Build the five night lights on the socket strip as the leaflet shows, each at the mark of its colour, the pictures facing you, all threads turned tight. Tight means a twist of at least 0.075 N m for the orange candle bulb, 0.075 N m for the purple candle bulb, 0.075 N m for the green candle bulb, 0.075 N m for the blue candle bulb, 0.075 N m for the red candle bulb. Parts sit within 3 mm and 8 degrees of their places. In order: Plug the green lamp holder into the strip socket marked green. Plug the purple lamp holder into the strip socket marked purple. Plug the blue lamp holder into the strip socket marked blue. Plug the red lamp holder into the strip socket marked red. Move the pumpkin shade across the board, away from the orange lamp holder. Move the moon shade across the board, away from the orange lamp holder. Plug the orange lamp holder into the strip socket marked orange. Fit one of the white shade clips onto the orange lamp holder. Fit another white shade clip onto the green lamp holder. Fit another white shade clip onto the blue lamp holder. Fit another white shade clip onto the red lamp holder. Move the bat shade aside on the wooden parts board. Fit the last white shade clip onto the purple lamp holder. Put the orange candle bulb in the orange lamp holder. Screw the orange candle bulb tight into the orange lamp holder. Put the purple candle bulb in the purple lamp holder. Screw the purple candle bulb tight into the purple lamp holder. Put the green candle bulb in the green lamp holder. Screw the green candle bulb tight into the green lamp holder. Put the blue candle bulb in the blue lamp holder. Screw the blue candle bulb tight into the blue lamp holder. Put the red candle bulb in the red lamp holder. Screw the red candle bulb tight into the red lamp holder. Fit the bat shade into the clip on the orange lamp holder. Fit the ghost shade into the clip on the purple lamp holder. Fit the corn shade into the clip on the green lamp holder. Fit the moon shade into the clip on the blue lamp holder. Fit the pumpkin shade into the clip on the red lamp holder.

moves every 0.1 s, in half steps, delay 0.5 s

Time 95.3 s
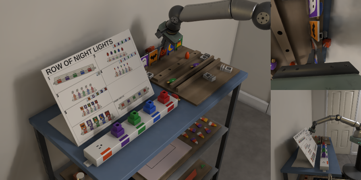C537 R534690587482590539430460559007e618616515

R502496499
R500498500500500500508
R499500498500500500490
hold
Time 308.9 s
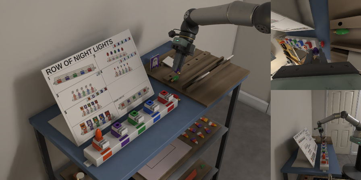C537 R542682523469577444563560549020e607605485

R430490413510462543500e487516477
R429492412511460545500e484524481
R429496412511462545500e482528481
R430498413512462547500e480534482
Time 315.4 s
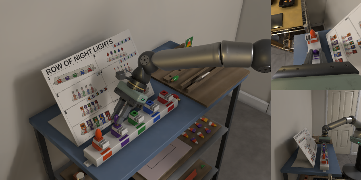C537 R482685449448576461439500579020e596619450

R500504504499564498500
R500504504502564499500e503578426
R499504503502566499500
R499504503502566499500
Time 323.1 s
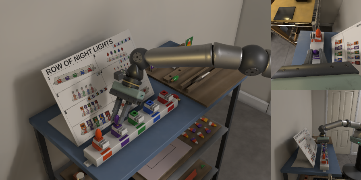C537 R483685449464577447417500556020e593631463

R498502501502522499500
R498502501502536499500
R499502503502550499500e527426436
R499502503502560499500
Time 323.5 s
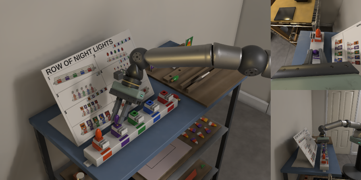C537 R483685449464576446417500556020e592632464

R500502504502564499500
R500502504502566499500
R500504504502566499500
R501504504500566500500e517514405
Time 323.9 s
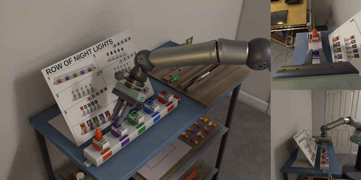C537 R483685449454577455431500572020e595622458

R501504504500566500500
R501504504501564497500
R500504504501564497500
R500504504502566499500
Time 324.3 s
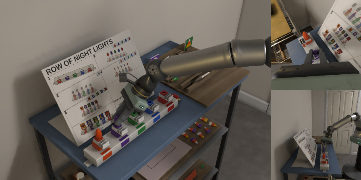C537 R482685450438577483473499596020e601611442

R501504502503566501500
R501504502500562500500
R500504500500556500500
R500504500500544500500
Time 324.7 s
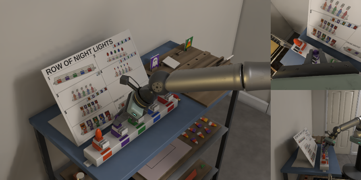C537 R482685451438577514522500598020e604617422

R502504499500528500510
R500504500500514500500
R499502498500502500500
R499500498500486500500
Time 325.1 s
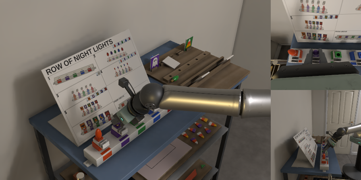C537 R483685452451577542565500576020e602635415

R499498496500470500500e522476453
R497500497500450500500
R497500499500434500500
R501500497499426498500
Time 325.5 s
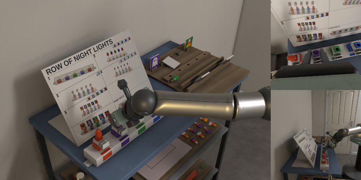C537 R483686452460576551578499563030e597643423

R500502496499426498500e508404548
R499502498500426500500
R500500496500422500500
R500496496500420500500e484458609
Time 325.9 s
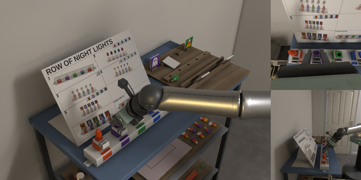C537 R482686451450577540562500579030e601637415

R500496494500416500500
R500498494499412498500
R502498499499414498500
R503502501500422500500
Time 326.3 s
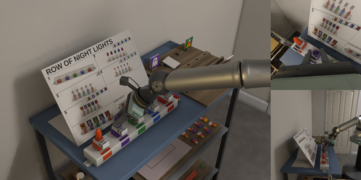C537 R482686451436577503504500600030e604616424

R503502501498442501500
R505502502499464498487
R505502502499484498500
hold
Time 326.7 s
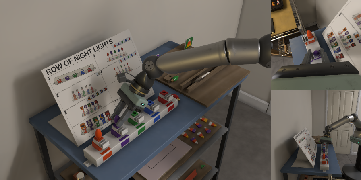C537 R482685449447577464443499582030e599613447

hold
hold
R500502500500500500496
hold
